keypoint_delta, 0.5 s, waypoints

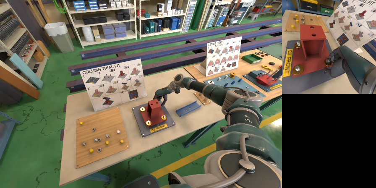R 127 635 453, -10 94 -33, -96 0 29, 21, tips 15 23 124, 16 75 126, 6 43 74, -10 40 66, -22 39 60. Base. Head -20 49. Camera 1557, 0 76 65, 100 0 0

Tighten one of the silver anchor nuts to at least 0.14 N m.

R478500524495500502504500500t500501500i500491499m500500500r500500500l500500499 B500500499
